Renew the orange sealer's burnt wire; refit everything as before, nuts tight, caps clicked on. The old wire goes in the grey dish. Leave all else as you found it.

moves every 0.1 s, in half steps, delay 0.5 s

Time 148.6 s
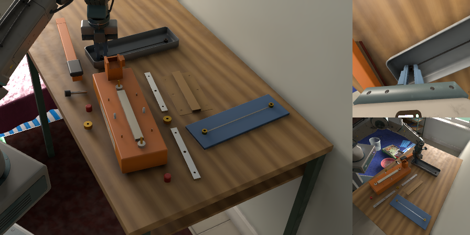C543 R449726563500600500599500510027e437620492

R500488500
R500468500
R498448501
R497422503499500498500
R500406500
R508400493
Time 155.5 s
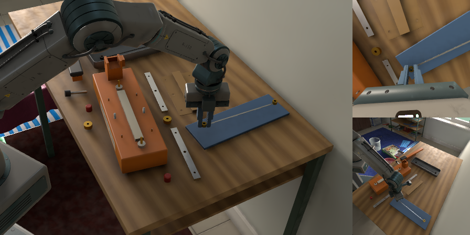C543 R526716480500600500600500498013e462612439

R385462554500594500500
R385462554500596500500
R391464552500590500500
R400466549501580502500
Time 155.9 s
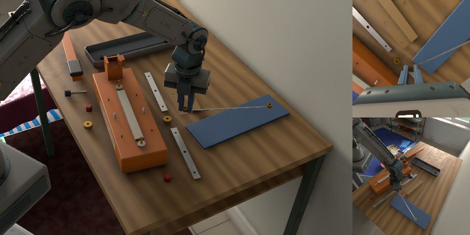C543 R510709487501600500591499460013e450601444

R410472543501566502500
R422476538500554500500
R438488530498542501500
R454500524498534501500
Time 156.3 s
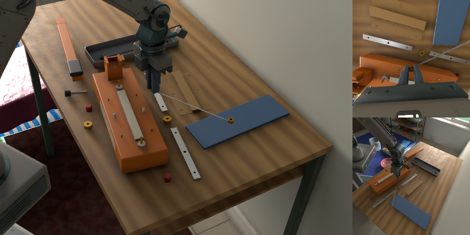C543 R485700499501600499542499409013e432591451

R474524512500528500500
R488540508500522500500
R495540504500512500500
R497530503
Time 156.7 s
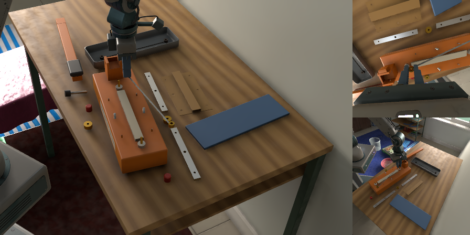C543 R472696506501600499510499401013e421587454

R498516501500502500500
hold
hold
hold
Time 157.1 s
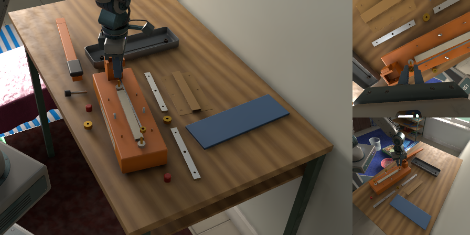C543 R469702507500600499494499400013e422588457

hold
hold
hold
hold
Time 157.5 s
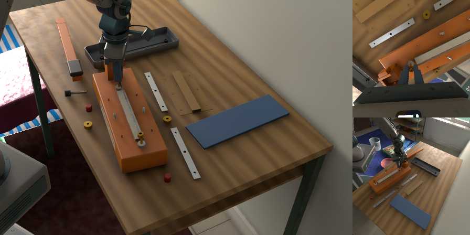C543 R469704507500600499493499400013e423589458

R500506503499500498500
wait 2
R498506501499500498500
R498510501
R497514503
R498514501
R498514501
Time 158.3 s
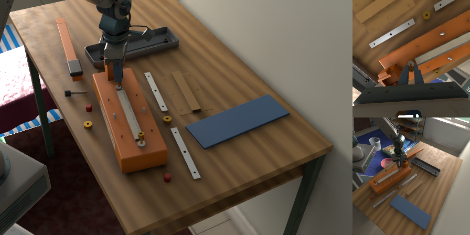C543 R469704508501600499493499400013e423589458

R498514501
R498514501
R498514501
R498514501
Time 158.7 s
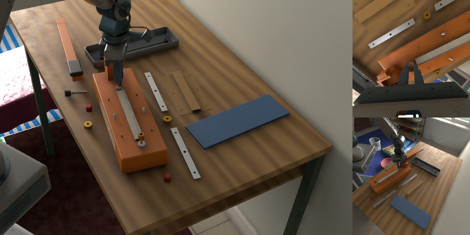C543 R469706508501600498494498400013e424589459

R498516501
R498516501
R498512501
hold
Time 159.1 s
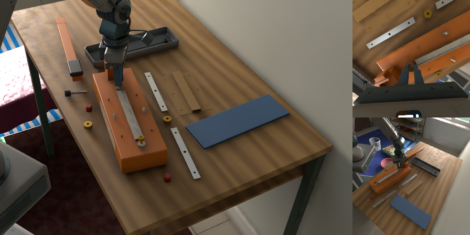C543 R469708508501600498494498400013e425590460

R498502501
hold
hold
hold
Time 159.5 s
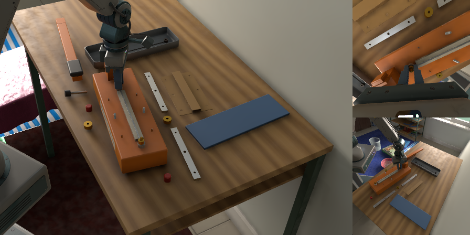C543 R469711508501600498494498400013e426591461

hold
hold
R498502501500500500514
hold
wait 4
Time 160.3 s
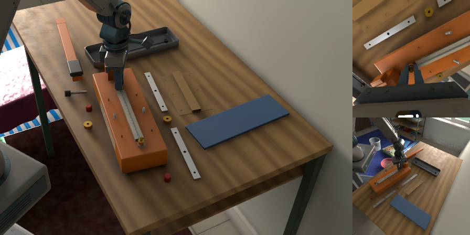C543 R469711508501600499494499400026e426591461

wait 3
R498492501
R498480501
R498462501500498500500
R497454503500494500504
R493454501500490500500
R485468497500488500500
R467492492500484500500
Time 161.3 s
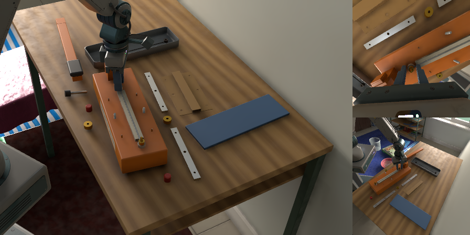C543 R469709507501600498494499400027e425590460

R450516485500480500500
R432534479501474502500
R421544476500470503500
R425548478500470503500
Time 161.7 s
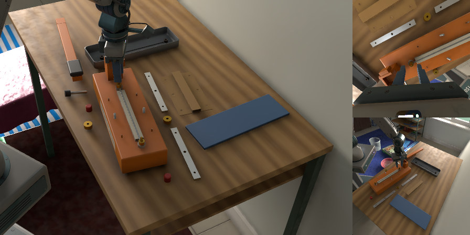C543 R468700507501600499499499400031e420587456

R439548481500474500500
R461552489500480500500
R482554494500486500500
R494544500
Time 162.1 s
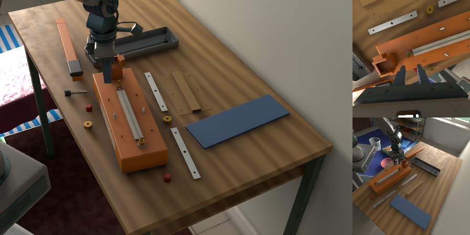C543 R455705503501600500517500401031e416585454

R500530503500498500500
R500516503
hold
hold
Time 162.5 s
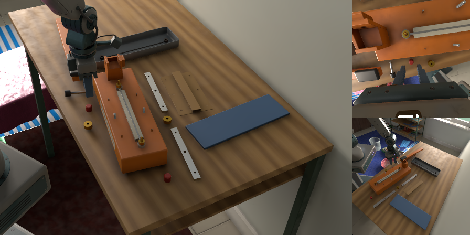C543 R447715500501600500531500405031e417586456

hold
hold
hold
hold
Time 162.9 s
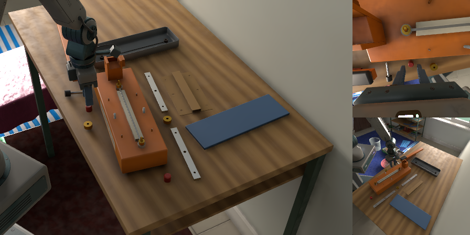C543 R447718500500600500532500405031e419588459

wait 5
R500504503
hold
hold
hold
R496512501
R496522501
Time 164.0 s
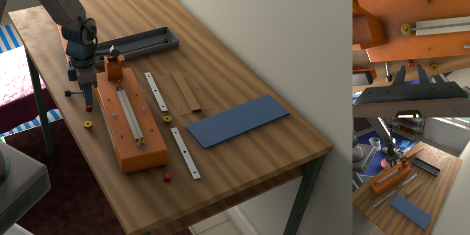C543 R447718500500600500532500405031e419588459

R497534503
R497540503
R497536503
R498526501
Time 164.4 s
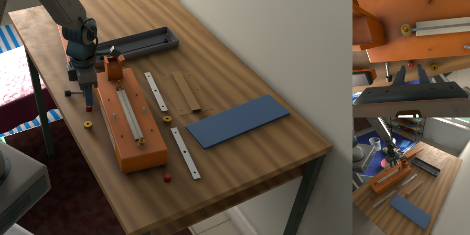C543 R447720500500600500532500405031e420588459

R498512501500500500500
hold
hold
R498504501500500500469
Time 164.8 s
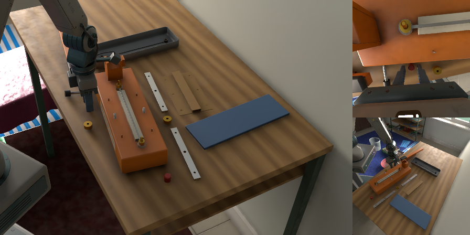C543 R447726500500600500532500405031e423591464

R498504501
hold
hold
hold
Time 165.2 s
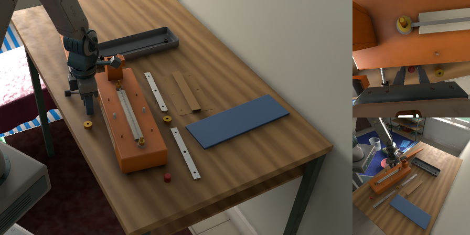C543 R447727500500600500532500405031e423592465

hold
R498494501
R498482501
R498460501
R500444503
R512430508
R529426512
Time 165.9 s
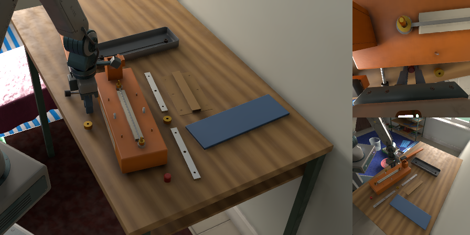C543 R447727500500600500532500405017e423591465

R552430521
R568440526
R572452528
R563460524
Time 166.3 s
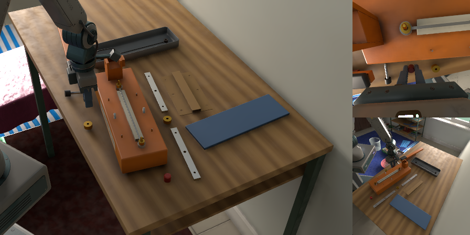C543 R447718500500600500532500405017e418587457

R550472521
R534484515e529510496
R519506510
R510524505
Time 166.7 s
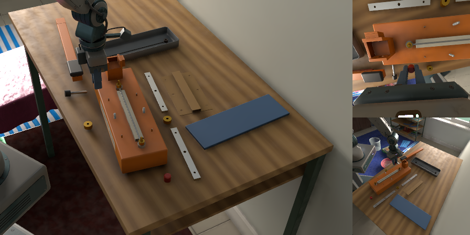C543 R458703504500600500532500405017e418586454

R501532504
R497524503
R498514501
hold
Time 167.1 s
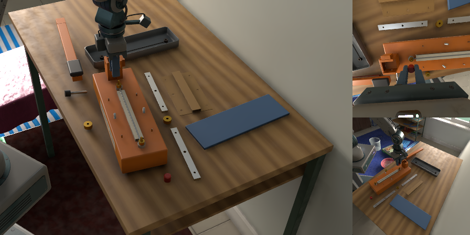C543 R467698507500600500532500405017e422587454

hold
hold
hold
hold
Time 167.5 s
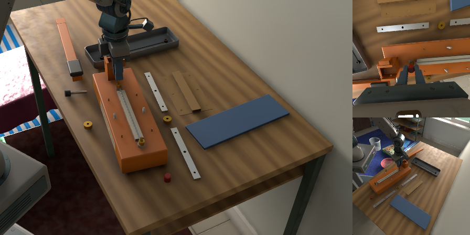C543 R468703508500600500532500405017e424588456

hold
R498510501
R498518501
R498524501
R498526501
R498524501
R498522501
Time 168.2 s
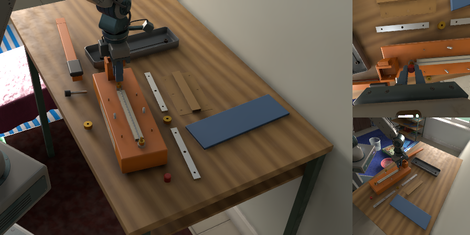C543 R468704508500600500532500405017e425589456

R498518501
R498516501
R498510501
R498504501
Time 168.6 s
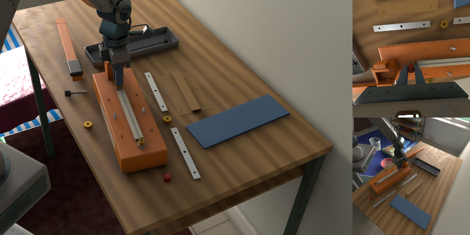C543 R468708508500600500532500405017e426590458

R498502501
hold
hold
R497502503500500500514
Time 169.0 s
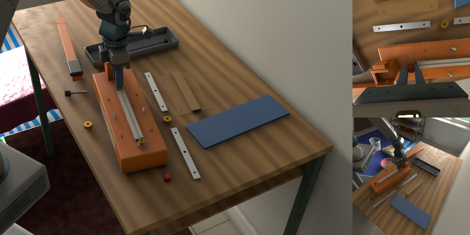C543 R468708508500600500532500405017e427590458

hold
hold
R498502501
hold
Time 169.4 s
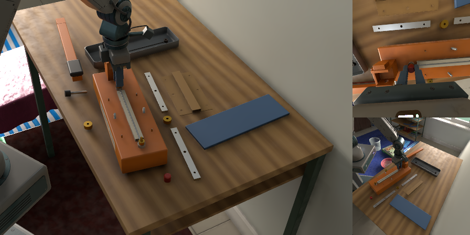C543 R468708508500600500532500405017e426590458

hold
R498492501
R498480501
R498462501
R500452500
R505458490
R513474475
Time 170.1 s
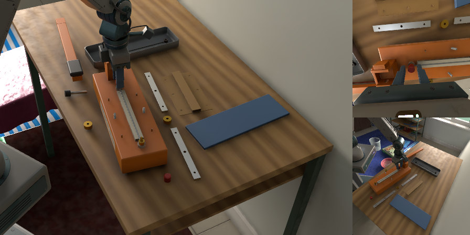C543 R468708508500600500532500405031e426590457

R523494453
R535506433
R545516411
R553520396
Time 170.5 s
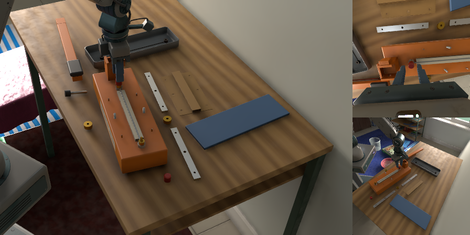C543 R469699507500600500532500405031e422587454

R556520388
R557520385
R558520387
R558520387
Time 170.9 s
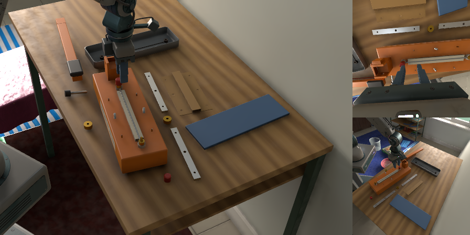C543 R474698497500600500532500405031e422586448

R558520387
R556520388
R551518397499500498500e549522455
R543518412
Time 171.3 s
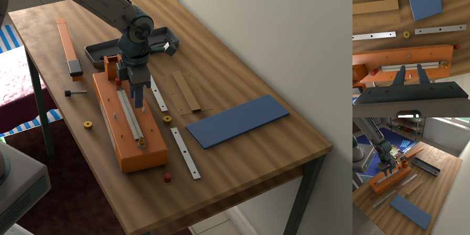C543 R487702471500600501532501405031e426586441

R533524434
R523532453
R513544475
R505550490
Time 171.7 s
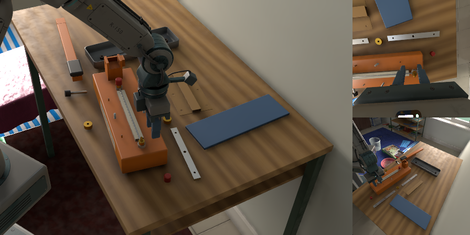C543 R497705451500600501532501405031e432588434

R498544501
R497530503
hold
R498506501
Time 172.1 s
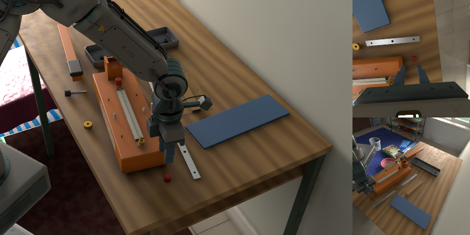C543 R504712437500600500532500405031e439592429

hold
hold
R498500501
hold
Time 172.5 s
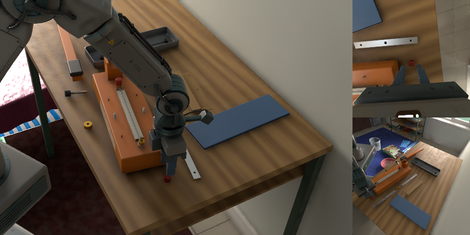C543 R504718437500600500532500405031e443594430

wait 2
R497512500
R497522500
R497534500
R498540501
R498536501
R498526501
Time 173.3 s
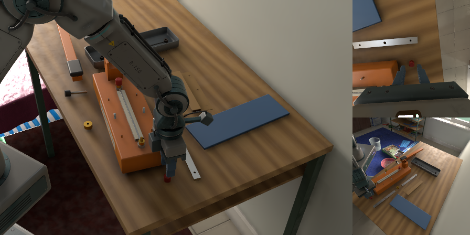C543 R504719437500600500532500405031e443594430

hold
hold
hold
R498502501499500498469
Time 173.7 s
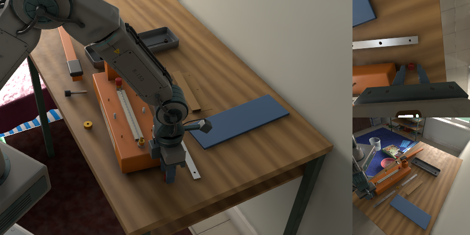C543 R504725437500600500532500405031e447598430

hold
hold
hold
hold
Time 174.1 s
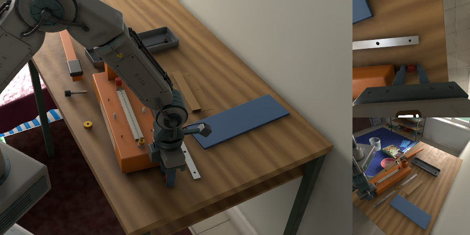C543 R504727437500600500532500405030e448598430

hold
R498492501
R498480501
R498458501
R497440503
R492422507
R483414514
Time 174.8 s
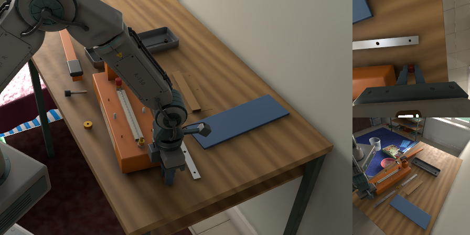C543 R504726437500600500532500405017e448598431

R465420530
R449434544
R442454553
R444466551
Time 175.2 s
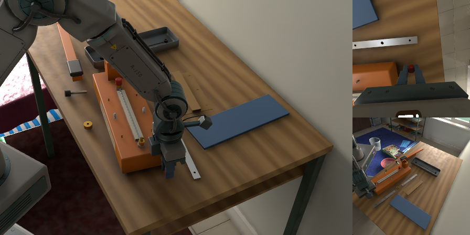C543 R503715437501600500532499405017e440592430

R453480543
R461490534
R476510521
R489526512
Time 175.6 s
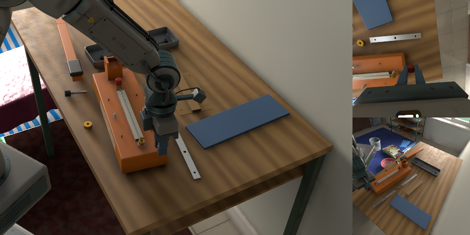C543 R496702443501600500532499405017e426585432

R495532504
R498526501
R498514501500500500500
R498506501
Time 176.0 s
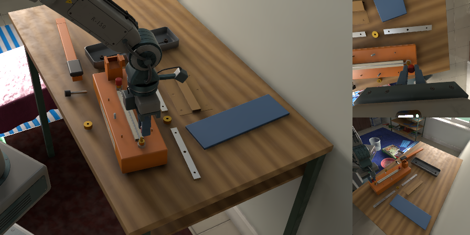C543 R487698451501600500532499405017e420583434

hold
hold
hold
hold
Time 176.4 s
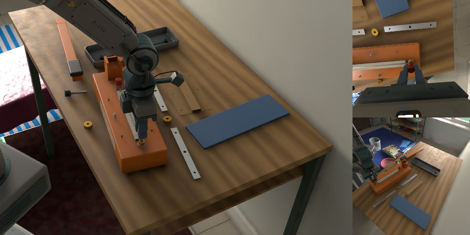C543 R487703452500600500532500405017e423584435

hold
hold
R498510504
R498518504
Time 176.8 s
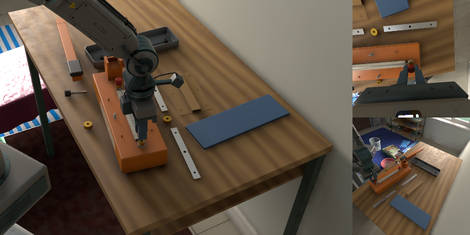C543 R487703452500600500532500405017e423584435

R500524503
R500524503
R498524501
R498522501
R500518503
R500516503
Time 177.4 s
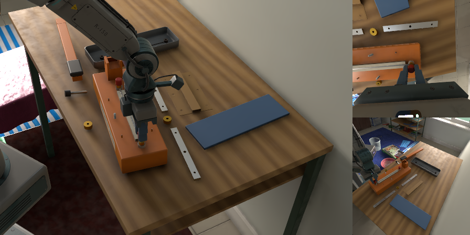C543 R487706452500600500532500405017e425585435

R500510503
R500504503
R500502503
hold
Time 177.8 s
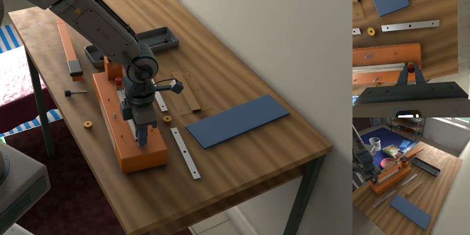C543 R487708452501600500532500405017e427586436

hold
R497502503
hold
hold
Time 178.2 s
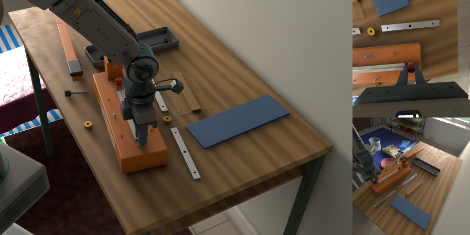C543 R487708452500600500532500405017e427586436

hold
R497502503500500500514
hold
hold
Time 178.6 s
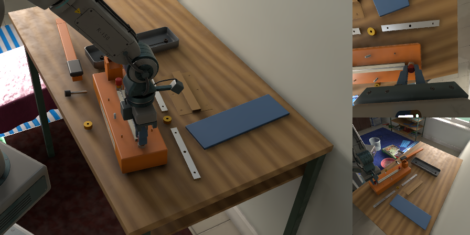C543 R487708452500600500532500405017e426585436

hold
hold
hold
R500492503
R501480502500500500506
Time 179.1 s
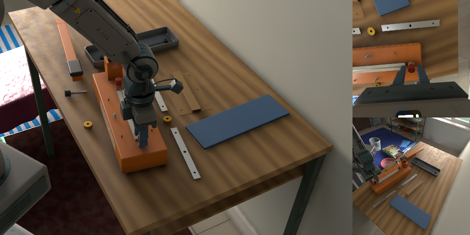C543 R487708452500600500532500405031e426585436

R498462501500496500500
R500452503500490500500
R503456516500484500500
R511472531500478500500
R519494552500472500500
R527508571500464500500
R534518592498452501500
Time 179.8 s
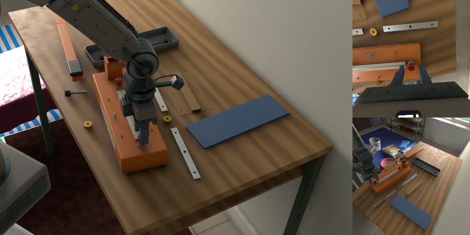C543 R487702452500600500534500406037e422583435

R542522607500442500500
R545524617500432500500
R547524621500426500500
R547524621500424497500
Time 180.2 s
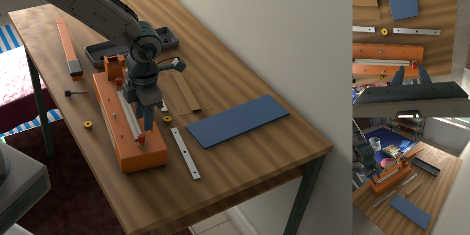C543 R490697459500600500549500413037e424585437

R547524621502424499500
R545522620502426499500
R544522615500432500500e574580542
R539520604500442497500e564578540
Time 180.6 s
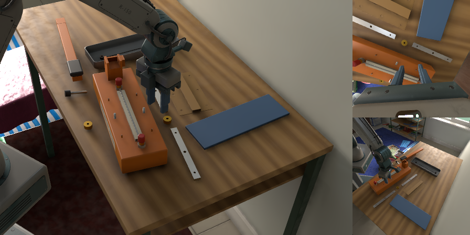C543 R499701480499600500581500441037e438593445

R535520589500452497500
R527522571502462499500
R519526555500472500500
R512538532502478499500
